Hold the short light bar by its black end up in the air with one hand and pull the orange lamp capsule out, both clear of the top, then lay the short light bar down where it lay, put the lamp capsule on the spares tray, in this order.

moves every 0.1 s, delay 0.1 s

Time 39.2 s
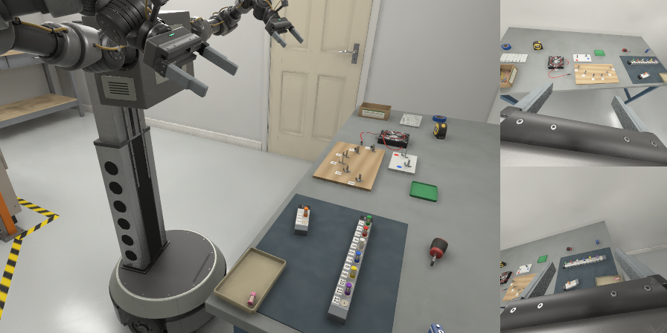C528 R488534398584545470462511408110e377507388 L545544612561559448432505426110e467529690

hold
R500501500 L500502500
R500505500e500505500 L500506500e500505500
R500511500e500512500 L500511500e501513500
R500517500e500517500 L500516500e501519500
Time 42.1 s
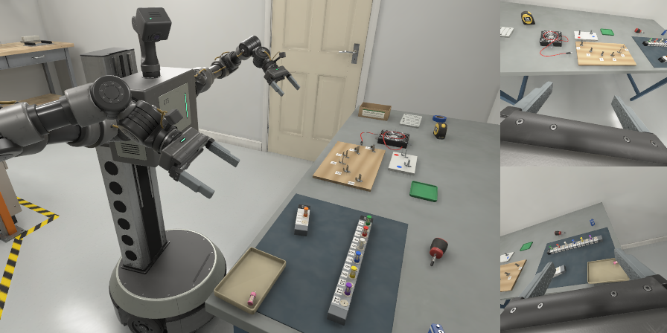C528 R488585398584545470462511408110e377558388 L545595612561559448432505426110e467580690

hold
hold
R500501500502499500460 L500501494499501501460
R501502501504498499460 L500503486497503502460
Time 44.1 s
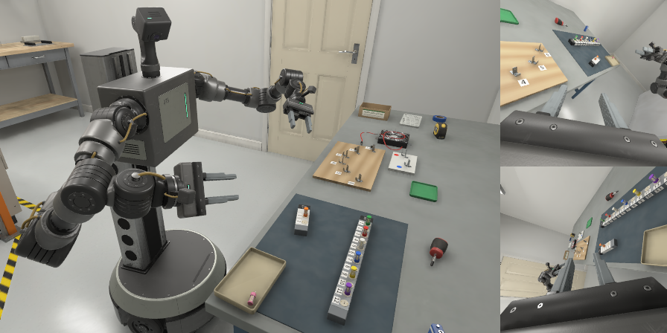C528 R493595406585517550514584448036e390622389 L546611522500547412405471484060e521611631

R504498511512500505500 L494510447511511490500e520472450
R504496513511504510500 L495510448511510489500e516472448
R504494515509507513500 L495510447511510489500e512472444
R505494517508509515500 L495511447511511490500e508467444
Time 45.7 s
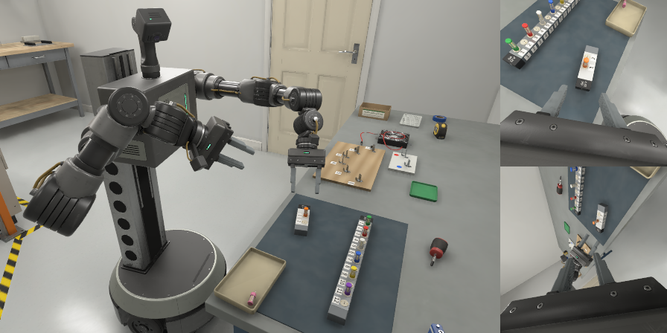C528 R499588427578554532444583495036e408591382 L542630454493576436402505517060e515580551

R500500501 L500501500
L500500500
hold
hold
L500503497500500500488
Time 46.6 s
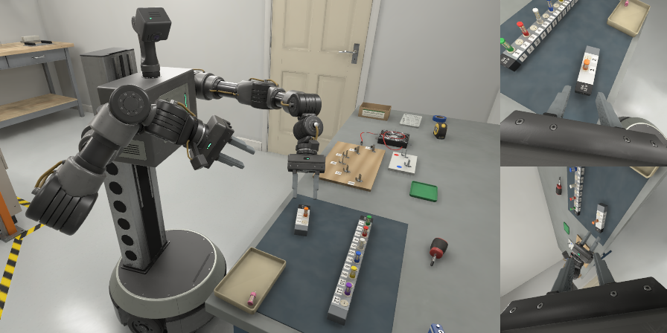C528 R499588427578554532444583495036e409591382 L541635450493576436402505517048e512582546

L498515488
L499511491
L500506494
L500502498
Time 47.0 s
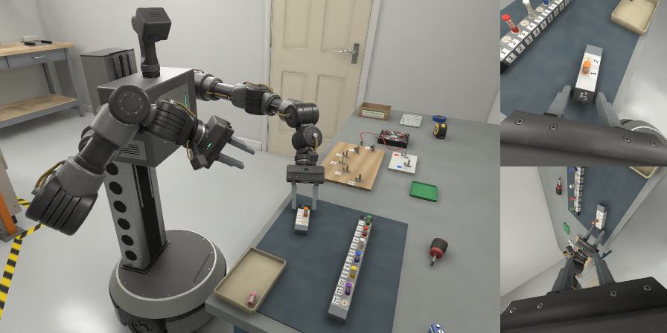C528 R499588427578554532444583495036e409591382 L540640445493576436401505516048e506584539

hold
hold
L501500500500500499460
L500500500500500499460
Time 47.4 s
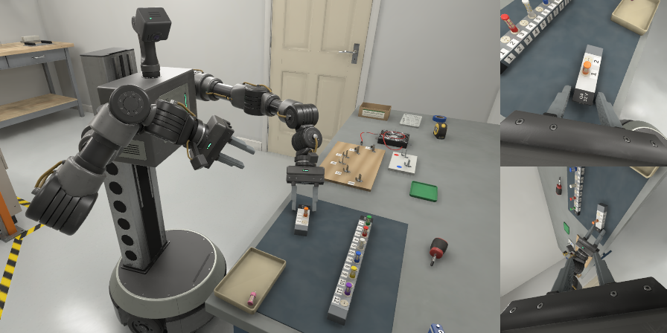C528 R499588427578554532444583495036e409591382 L540640446494576436401505516048e506584539

L500500500500500500460
L500499500500500501460
L500499500500500500490
L500499500500500500490
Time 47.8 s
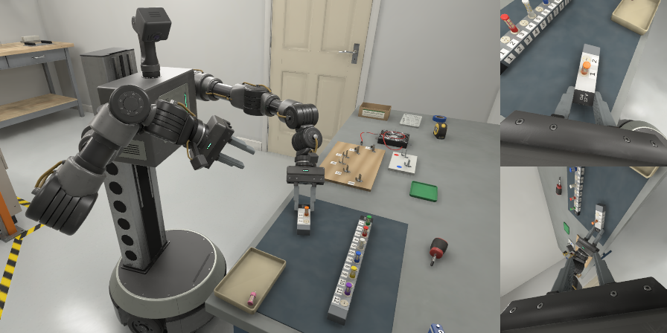C528 R499588427578554532444583495036e409591382 L540640445494577436401505516034e506584539

L500499501500500500490
R501499503501501501500 L499496501
R501499505502502503500e506492500 L497491502
R503499509504503507500e513488501 L496482505
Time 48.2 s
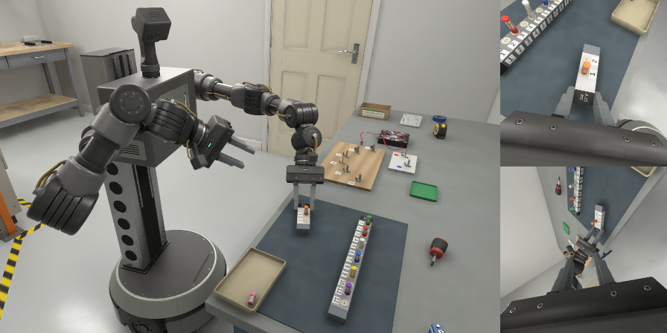C528 R500588428577556531442582497036e410590382 L540639446494577436401505516034e507583540

R504499513505505510500e519480501 L493473507
R505498517507507513500e520472502 L489467511500502498500
R505498519508509514500e519465505 L485465514501503496500
R504497520508509515500e518463506 L481466519503505493500
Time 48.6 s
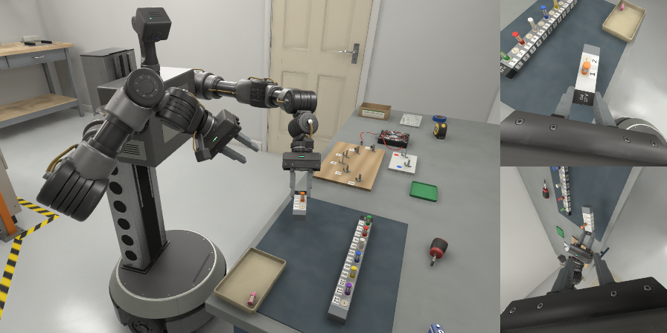C528 R502588435569565530429570510036e418579383 L536626450495577437402509518034e514578549

R504498519507509515500e518463508 L478470522505507491500
R505497519508509515500e520464510 L476471524506509488500e507474519
R505498520508509515500e521469512 L475474525506510486500e506467520
R505499520508509515500e521473512 L476477523506510487500e501464517
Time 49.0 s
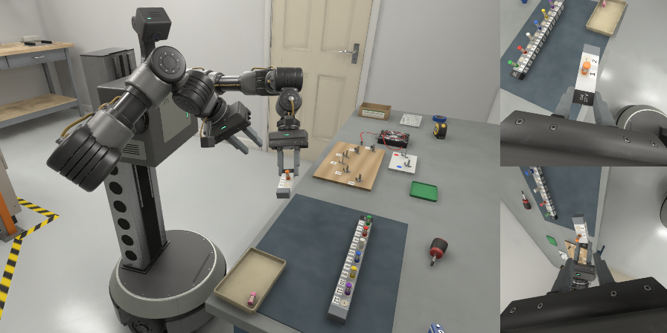C528 R504587444556577530418548529036e426565387 L525613461503583444409526532034e518568558

R506501519507508514500e520478512 L480481520505508490500e498466513
R508507518506506511500e518485511 L486487514504506493500e497476508
R511514517504504508500e515491508 L491492509503504495500
R513518514502502504500e511495506 L496496504
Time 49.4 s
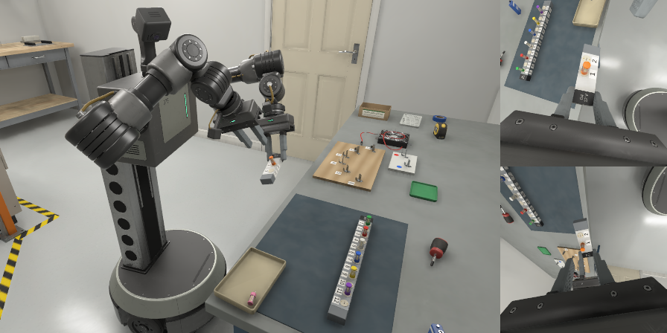C528 R507589451547582531414534539036e433557392 L519608466507585448414532540034e517558562

R513520511501501502500e507498503
R509516507e504499502
R506511504e502499501
R502504502
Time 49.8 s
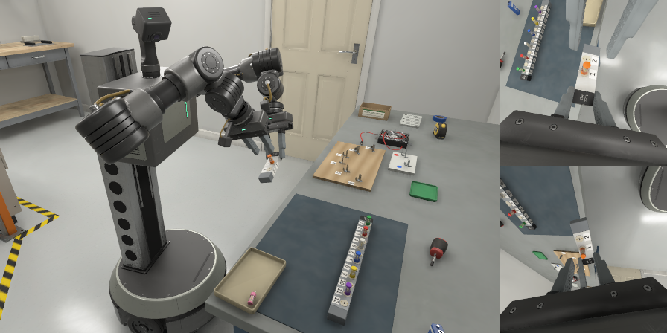C528 R511597454546583532414532540036e436557393 L519607466507585448414532541034e517557562

R500501501
hold
hold
R502503501
R505507503e502499501
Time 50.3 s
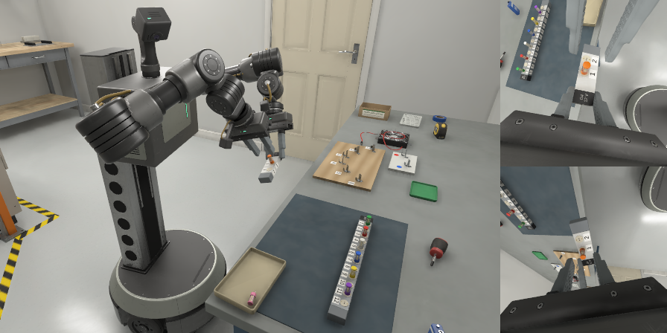C528 R511597454546583532414532540036e436557393 L519607466507585448414532541034e517557562

R508511504e502497502
R508514505500501499500e505500503
R507512505
R504508503
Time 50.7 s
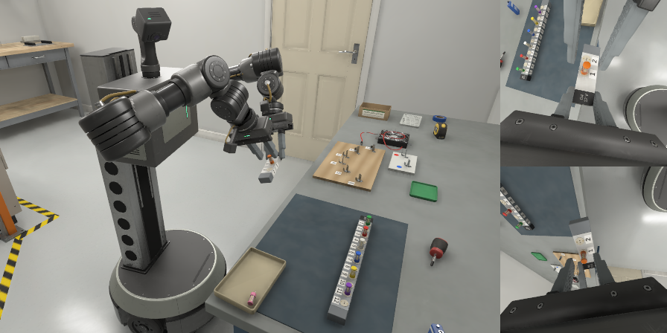C528 R515602456547583531415533541036e438557394 L519607466507585448414532541034e517557562

R502504501
hold
hold
R500499501500500500464
hold
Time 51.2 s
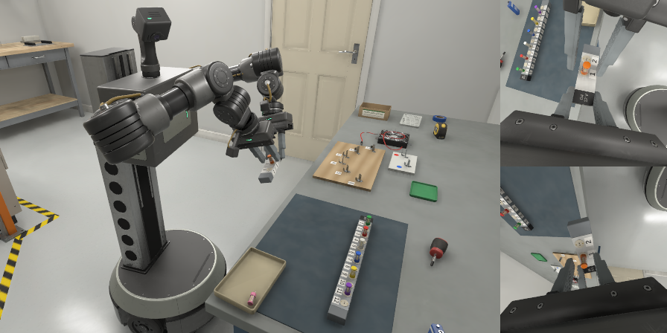C528 R515603456547582531415533541036e439558394 L519607466507585448414532541034e517557562

hold
hold
hold
hold
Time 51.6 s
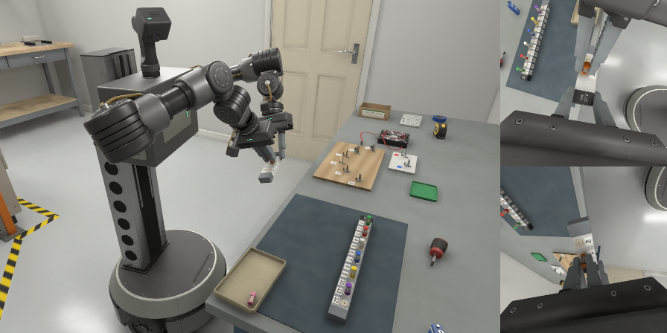C528 R515603456547583531415533541010e439557394 L519607466507585448414532541034e517557562

hold
R499498500499500501500
R498496500
R498495500498501501500
R497493500498501501500
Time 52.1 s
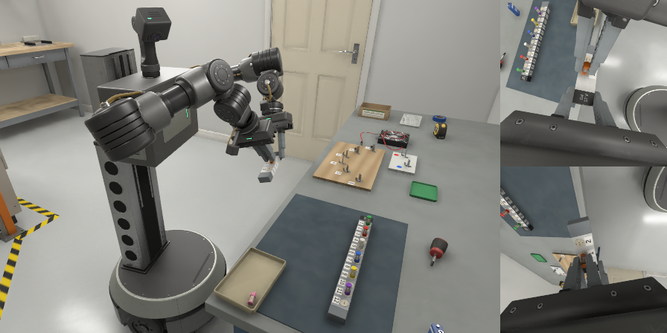C528 R515602456546584530415532541010e439556395 L519607466507585447415532541034e517557562

R496491500
R496491500
R497495499
hold
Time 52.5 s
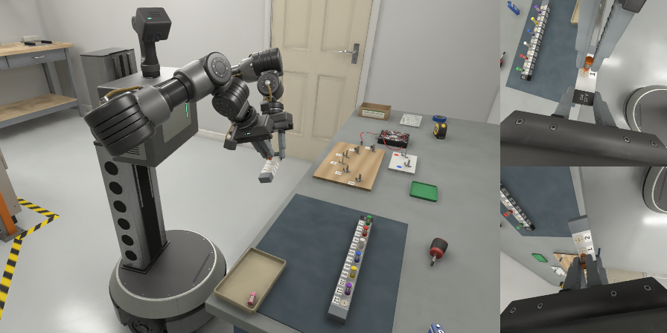C528 R514600456546584529415532541010e439554395 L519607466507585448414532541034e517557562

hold
hold
R499498498 L502502498499499501500
R497497495499500500500 L506506494498497504500
R495497490497499500500e490493498 L511512488496495507500
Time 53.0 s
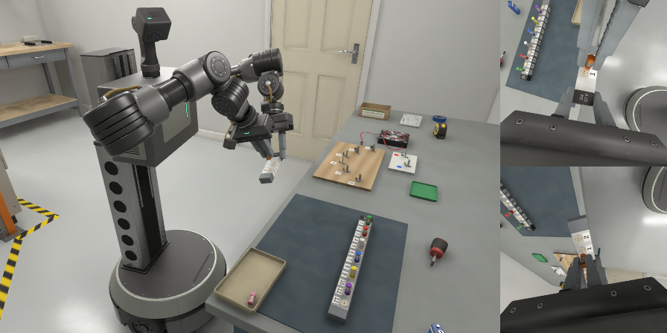C528 R513599455546584528415533541010e438554395 L520609465506585447413530539034e517559562

R494499485495497500500e487489498 L517516482495493510500
R493502479492494501500e488491498 L521521478494492513500
R492505475489493501500e490490500 L524523476493491514500
R494508472487492501500e491488502 L524526476494491513500
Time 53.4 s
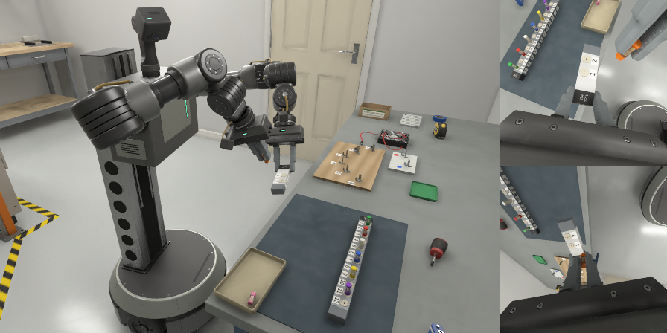C528 R510600447543587522412536530010e433550395 L529617456498581441405517527034e517568557

R495509471485491501500e492486503 L522527478495492511500
R495510471484490502500e494486504 L519529481496494508500
R495510471483490502500e495485505 L516530485497496504500
R495510471483490501500e494487504 L512530489498498502500
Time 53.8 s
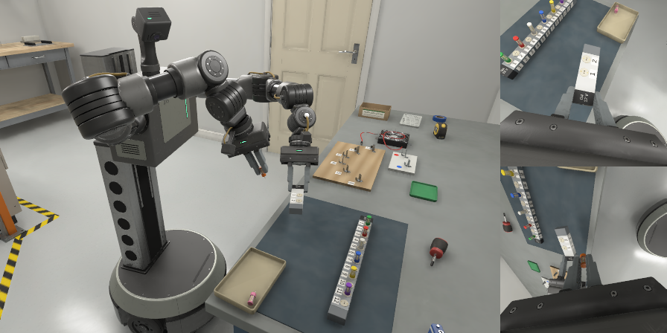C528 R508605433539592506408539506010e430544396 L538631448493576436402505517034e513577548

R495510471484490501500e494488504 L509528492499499500500
R495510471484490501500e495489504 L506522495
R495509470484490501500e496493502 L503516497
R496509471484490501500 L502509499
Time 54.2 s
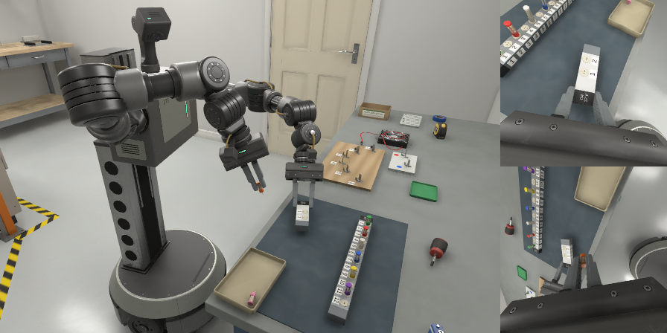C528 R507608422538592493408537486010e428540397 L540639446493576436402506517034e509583543

R496509471483490501500 L500505499500500500520
R496509471483490501500 L500502500
R495509471484490501500
R496509471484490501500
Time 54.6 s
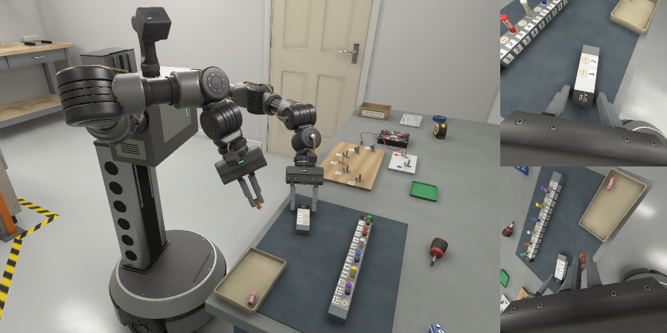C528 R505612410539589477411530464010e427542396 L540640446493576436402506517054e509583542

R496509471484490502500
R496508471484490501500e494505496
R496508471484490501500
R496508471484490501500 L500494502
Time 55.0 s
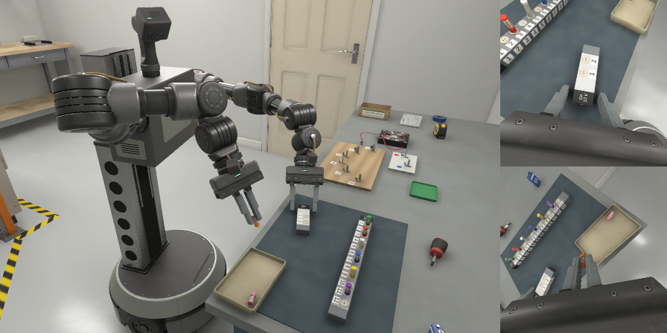C528 R504616397542583463418518446010e424545393 L540640446493576436402505517054e509583542

R497509472484491501500 L500487505
R498511475485491500500 L501477510
R498514479487492501500 L502468515
R497519484491494501500 L502460519
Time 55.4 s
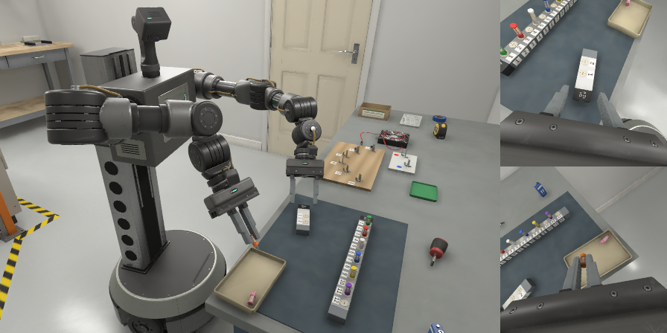C528 R503621386547574452426503433010e421551390 L540631449494576436402506517054e513579548

R499524490494496500500 L501458521
R499529495e501523493 L502465518
R500528499e502526493 L501478512
R500524499e501524494 L501490505
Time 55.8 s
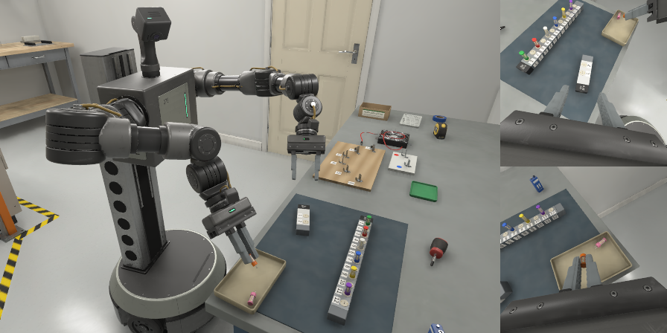C528 R502632383548572450428499431010e421560387 L541617457494576435402506517054e517571556

R500517499e500516496 L500497501
R500510500
R500505501500500500520
hold
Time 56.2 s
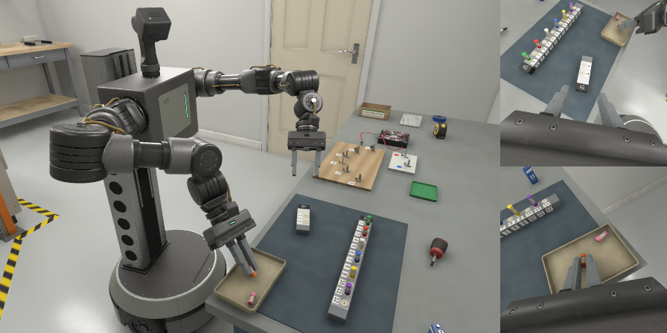C528 R502638383548572450428500431010e422565386 L541617457493576436402506517054e517570556

hold
hold
hold
hold
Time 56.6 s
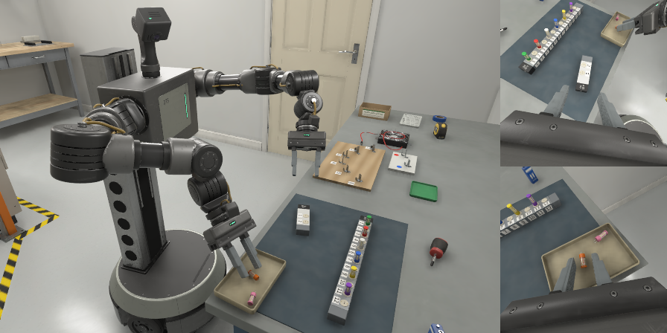C528 R502638383548572450428500431030e422565386 L541617457493576436402506517054e517570556

R500499501
R498495502
R496488504
R492477508
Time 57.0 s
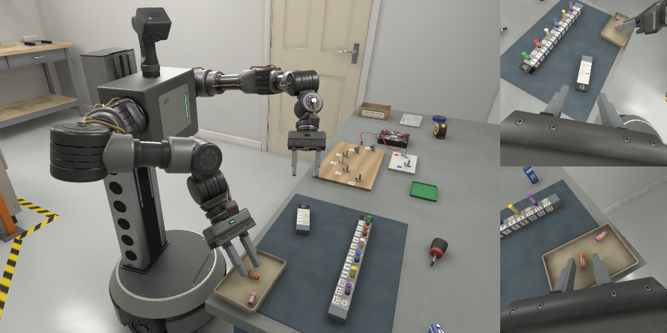C528 R501634384548572450428500430030e421564386 L541617457493576436402506517054e517570556

R489468512
R487461515e493476505
R485460516e493466509
R487467514e494465511
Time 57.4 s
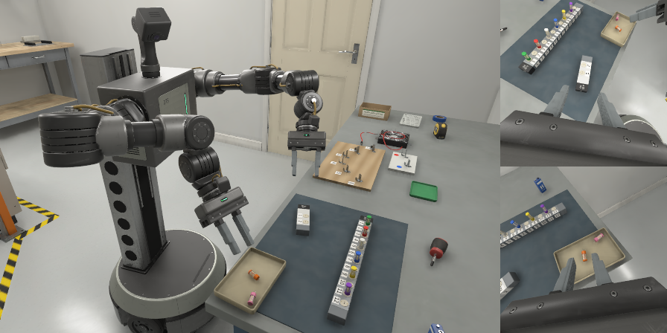C528 R496621389549572450428500430030e418554388 L541617457493576436402505517054e517570556

R491478510e495473509
R495490504e497485506
R499497501
hold
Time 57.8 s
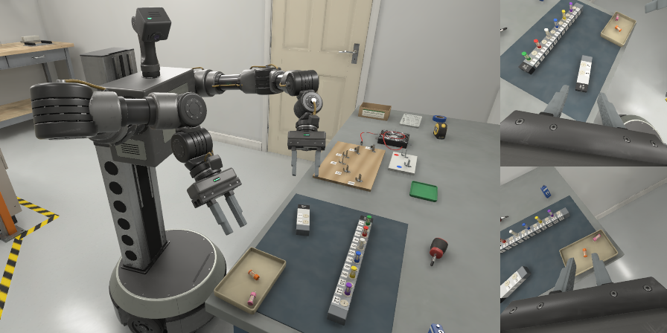C528 R494615392548572450428500430030e417547391 L541617457493576436402506517054e517570556

hold
hold
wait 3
R500499500
hold
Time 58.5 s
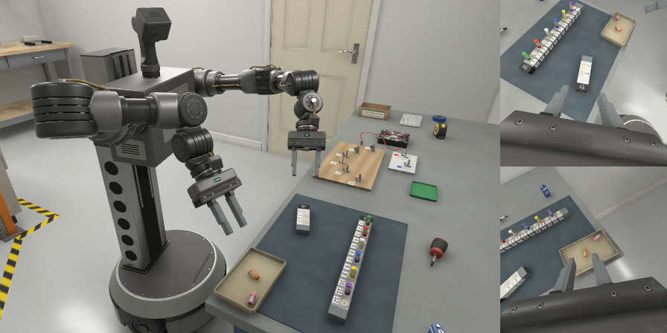C528 R494615392548572450428500431030e417547391 L541617457493576436402506517054e517570556

hold
hold
hold
hold
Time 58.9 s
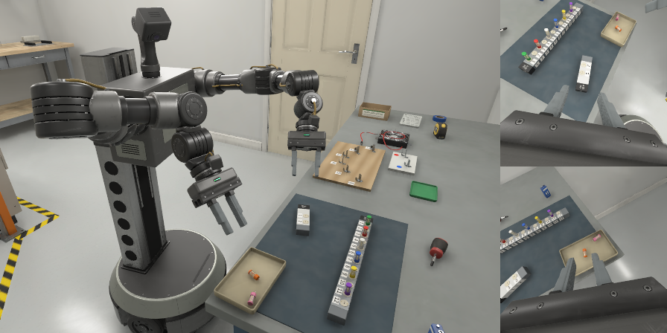C528 R494615392548572450428500431030e417547391 L541617457493576436402506517054e517570556

hold
hold
hold
hold
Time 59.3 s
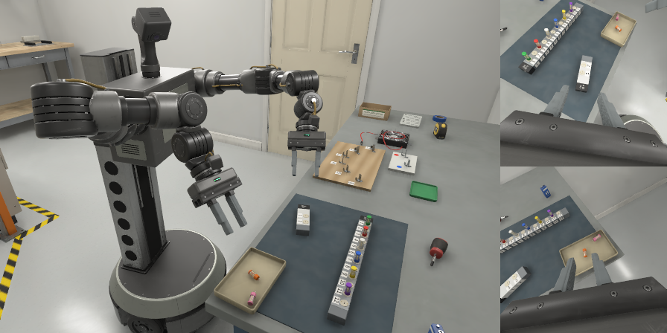C528 R494615392548572450428500431030e417547391 L541617457493576436402506517054e517570556

done
